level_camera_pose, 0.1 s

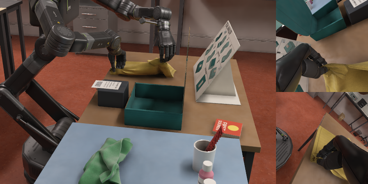R -102 664 1674, 1 100 6, 18 -6 98, 0, tips 14 36 125, 22 51 126, 3 51 126, -12 48 122, -28 49 110. L 132 590 1615, 0 100 0, -18 0 98, 1, tips 15 -35 125, 22 -51 126, 4 -51 126, -13 -47 121, -27 -49 109. Base. Camera 1468, 1 43 90, 100 -3 0
R474666669501600506518494598000t500500500i500500500m500500500r500500500l500500500 L533647654500600500482500598001t500500500i500500500m500500500r500500500l500500500 B500500500

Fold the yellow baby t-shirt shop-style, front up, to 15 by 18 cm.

R474666667501600505517495598000t502516495i498492497m501496498r500501500 L533650652500600500483500598000t501484495i499508497m500504498
